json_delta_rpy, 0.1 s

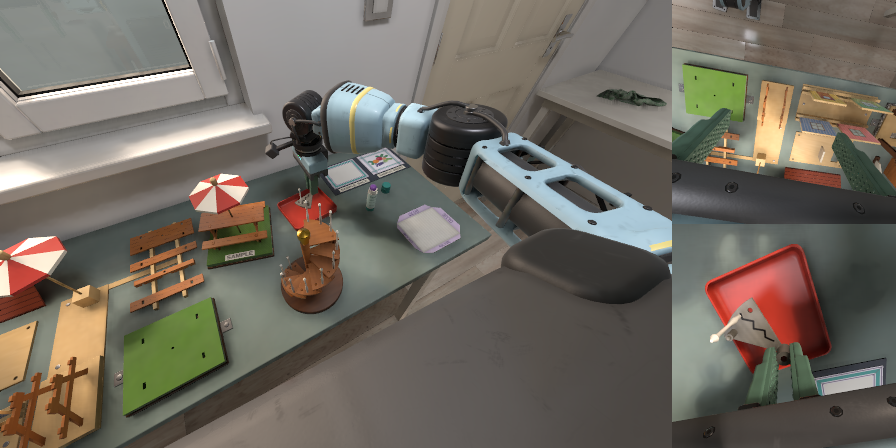R 653 -185 73, 0 0 -100, 100 5 0, 14. L 324 389 291, 0 0 -100, 0 100 0, 110. Base. Head -26 51. Camera 183 -33 522, 56 -27 -78, -43 -90 0

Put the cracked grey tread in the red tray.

{"right": {"position": {"x": -0.1, "y": -0.2, "z": -12.0}, "grip": 0.08}}
